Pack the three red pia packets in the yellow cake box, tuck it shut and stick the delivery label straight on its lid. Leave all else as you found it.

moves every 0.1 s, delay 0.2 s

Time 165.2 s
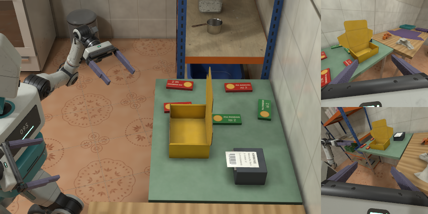C541 R405759479565543563547542422128e353797403 L455764594564539434434483426128e382805654

hold
L499504500
L496511501500500501500
L492523501501500502500
L488534501501500503500
L485540502501500504500
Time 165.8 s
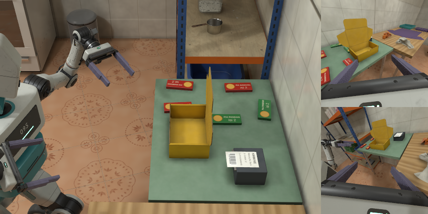C541 R405759479565543563547542422128e353797403 L454767594564539434435483426128e381807653

L484542502501500504500
L487536502502500504500
L491524501
L495513500501500502500
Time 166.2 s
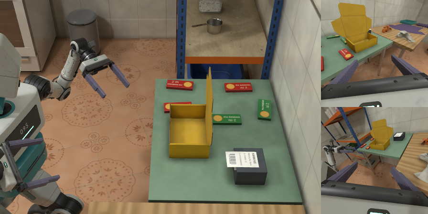C541 R405759479565543563547542422128e353797403 L447786595562544435436481426128e370823643

L498505500
hold
hold
hold
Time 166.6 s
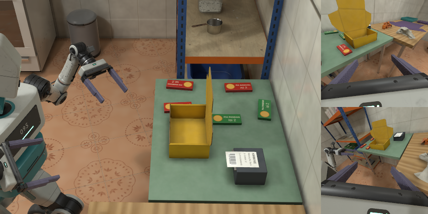C541 R405759479565543563547542422128e353797403 L446789595561546436436480426128e368824642

R500496500e500496500 L500496500e498495501
R500490500e500490500 L500490500e497489500
R500483500e500483500 L500483500e498483499
R500478500e500478500 L500478500e500479500
R500474500e501473499 L500474500e502476503
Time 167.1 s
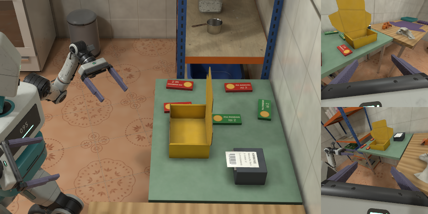C541 R405756479565543563547542422128e353792403 L446786595561546436436480426128e368820642

R500473500e502472498 L500473500e503475504
R500476500e501476499 L500477500e501478501
R500480500e500480500 L500480500e499480499
R500481500e500481500 L500480500e499481499
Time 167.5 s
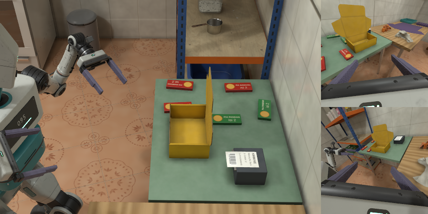C541 R405745479565543563547542422128e353781403 L446775595561546436436480426128e369809643

R500480500e500481500 L500480500e500481499
R500479500e500479500 L500479500e500480500
R500478500e500479500 L500479500e500479500
R500479500e500480500 L500480500e499480499
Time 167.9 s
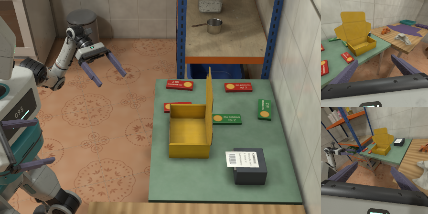C541 R405736479565543563547542422128e353772403 L446766595561546436436480426128e369800643

R500480500e500480500 L500480500e499480499
R500481500e499481500 L500480500e499480499
R500484500e498485501 L500483500e497482497
R500490500e498491502 L500490500e496489496
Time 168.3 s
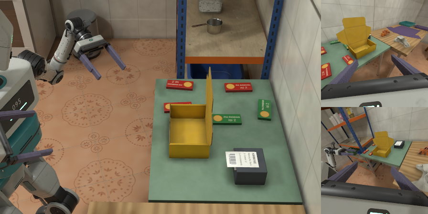C541 R405727479565543563547542422128e353763403 L446757595561546436436480426128e368791643

hold
hold
hold
hold
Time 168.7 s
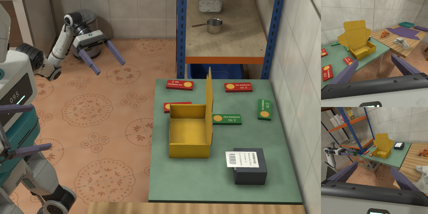C541 R405723479565543563547542422128e352761403 L446753595561546435436480426128e367788642

hold
B500500501
B501500507
B502500517
B503500527
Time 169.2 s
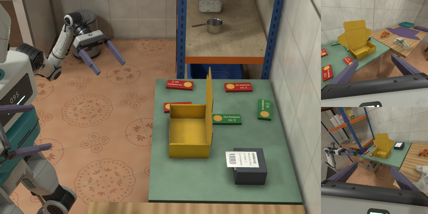C541 R405723480565543563548542423128e354761403 L445753595561546436436480425128e367788642

B504500537
B506500546
R501500501 L500500501 B507500555
L500500501500499500500 B507501562
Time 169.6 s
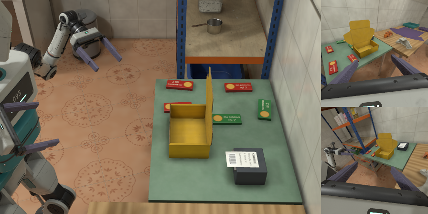C541 R410723484560543568553542426128e364761404 L442753603566546440442480421128e360788644

B508501568
B508501573
B509500576
B509500578
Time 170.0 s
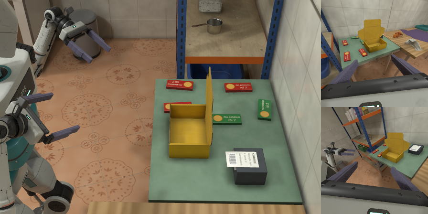C541 R422723501544543579568542439128e398761414 L428753623578546457461481410128e337788645

B509501579
B509501578
B509501576
L500500500 B508500572
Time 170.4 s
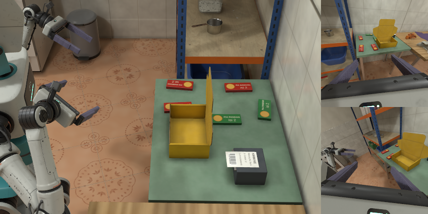C541 R432723521524543587580542457128e429761431 L408753642586546476484481403128e314788641

B508500567
B507500561
B506501553
B505501545
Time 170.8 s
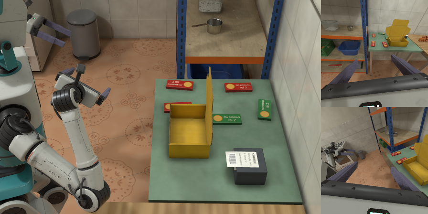C541 R435723539507543590587542473128e447761447 L389753652589546493502481402128e300788635

B505500536
L501500499 B503500526
L502500499 B502500516
R500499499 L501500500500501500500 B502500505
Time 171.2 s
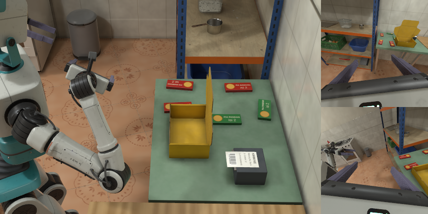C541 R436723552494543590590542486128e460761463 L373753658589546506516480403128e288788628

R500500499 B508500493
B520500480
B533499468
R503501501 L503501501 B545498457
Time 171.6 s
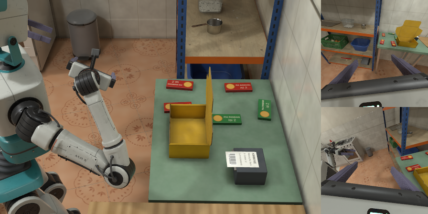C541 R438723554493543590590542487128e464761465 L374753660589545506517480403128e291788631

B554497449
L502500500 B559497444
R501500500 B561497441
B561497441
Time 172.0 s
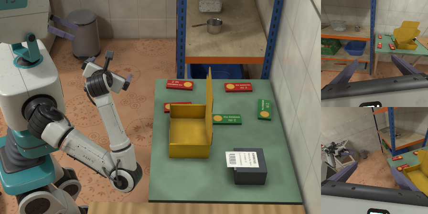C541 R458723552505543590587542475128e472761460 L410753665589546494503480402128e326788649

B557497445
B550497452
B541498461
B529499472
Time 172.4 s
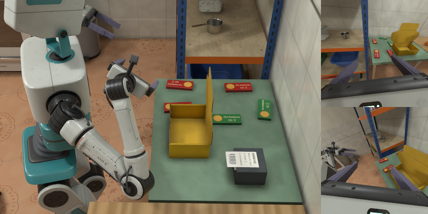C541 R483723546521543588582542460128e480761453 L455753665586546478486480403128e368788664

L498499500 B516500484
R498499501 L497499500 B501500491
L497499500 B485500483
R498499499 B471501467
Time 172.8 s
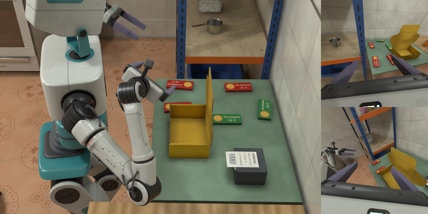C541 R493723541527543586578542454128e482761449 L474753663584546472479480404128e382788667

L498499499 B462502452
B460502448
R499500500 L500500500 B466501455
L501500500 B478501470
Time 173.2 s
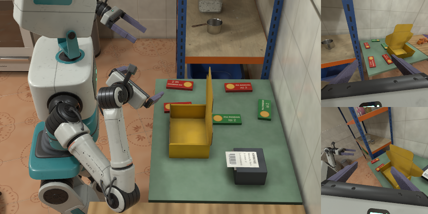C541 R477723530536543583573542446128e452761439 L472753653581546463469480407128e381788668

R502501501
R503501502 L502501501
L501501501
hold
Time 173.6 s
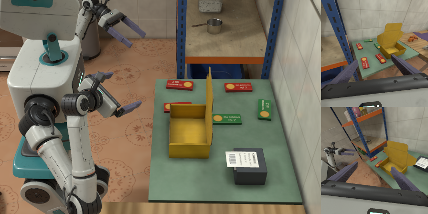C541 R466723524543543579569542440128e440761436 L470753647578546457462481410128e382788668

hold
hold
L507506498500500502480
L514512495500500504500
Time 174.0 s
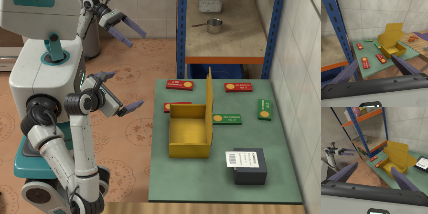C541 R467723525542543580569542441128e441761436 L471753647578546457462481410128e382788668

L525520493500500506500
L533527490501499508500
L537530487502497510500
L537531484503494510500
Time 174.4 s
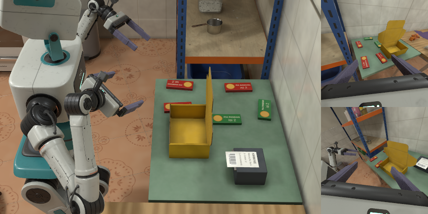C541 R467723525542543580569542441128e441761436 L479760645574551457463478410110e384784672

L535531481505491510500
L532530479506490510500
L525523484505491507500
L518517490504493505500
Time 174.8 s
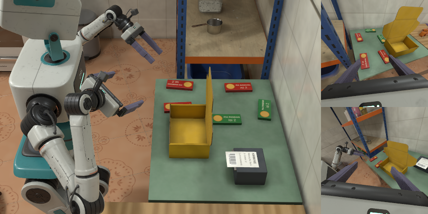C541 R467723525543543580569542441128e441760436 L494774637569565468476479405108e393770683

L515514493504494505500
L515513494504494505500
L513513498503495504500e522464508
L511511503503495504500e520492501
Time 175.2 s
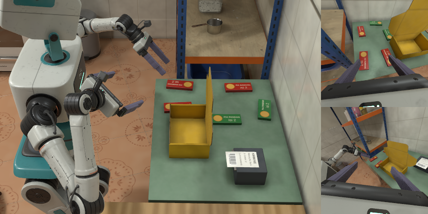C541 R467723525543543580569542441128e441760436 L501781632565573479487483402108e401757689

L510510505503496504500
L511510504503496504500
L510512503503496504500
L513516508505496506500
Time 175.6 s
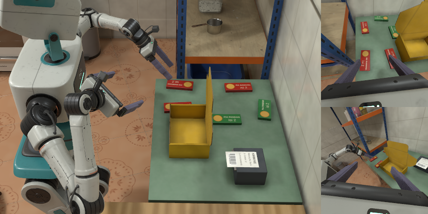C541 R467723525542543580569542441128e441760436 L507787633561578488496489401108e413754689

L518525517507494509500e531518485
L519527517507494509500e528514486
L513523511504496506500
L506515506502498502500
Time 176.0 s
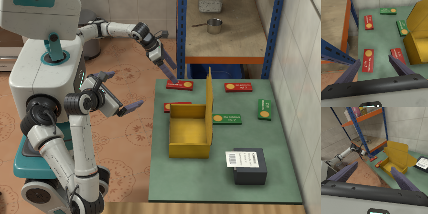C541 R467723525542543580569542441128e441760436 L513794637554584498503495400108e422761684

hold
hold
hold
L500500500
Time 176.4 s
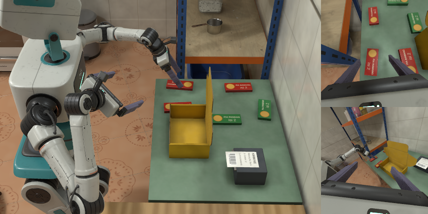C541 R467723525542543580569542441128e441760436 L516801640550587503507500400108e426764681

L501501500
L502508500
L504515500
L505520500
L506522500
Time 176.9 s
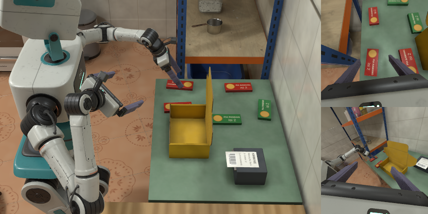C541 R467723525542543580569542441128e441761436 L517803640550587504507500400108e426765681

L505518500
L503510500
L501504500
L500501500
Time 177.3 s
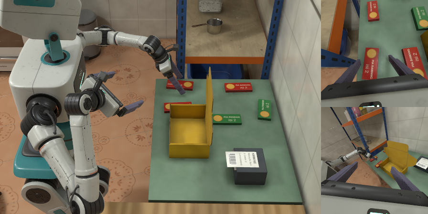C541 R467723525542543580569542441128e441761436 L519811640550587503507500400108e425768680

hold
L500500500500500500460
L500500500500500500460
L500500500500500500460
L500500500500500500460
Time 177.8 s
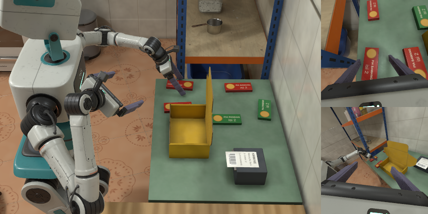C541 R467723525542543580569542441128e441761436 L519812640550587503507500400108e425768680

L500500500500500500476
hold
hold
hold
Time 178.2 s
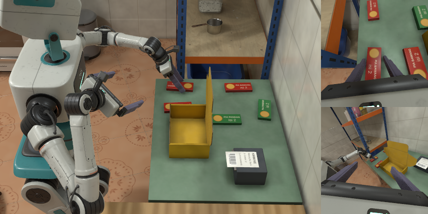C541 R467723525542543580569542441128e441761436 L519812640550587504507500400068e425768680

L500499500
L500492499
L500483496
L500473486
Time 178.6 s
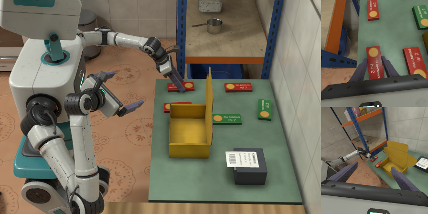C541 R467723525542543580569542441128e441761436 L519812640550587504507500400055e426768680

L501467475
L501473471
L501484474
L501493484
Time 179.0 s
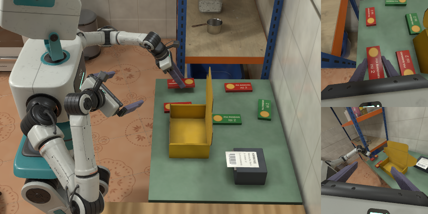C541 R467723525542543580569542441128e441760436 L519800632550586503507500400055e434768676

hold
hold
L500500500500501500500
hold
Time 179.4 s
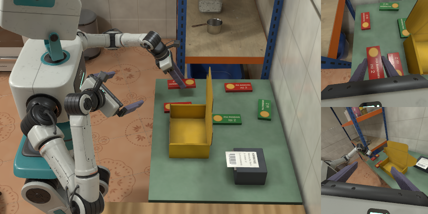C541 R467723525542543580569542441128e441760436 L519797626550587504507500400055e437769673

L500500500
L500500499500500500495
L499497491499501500500
L498493481498502500500
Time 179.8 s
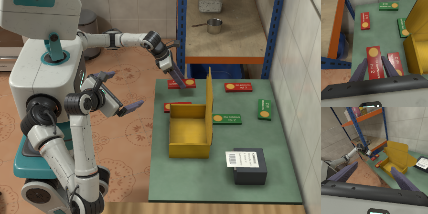C541 R467723525542543580569542441128e441761436 L519797626550587503506500400055e437768673

L498488467497505499500
L497484455496507499500
L497484449495506498500
L498486447495505497505e524501478
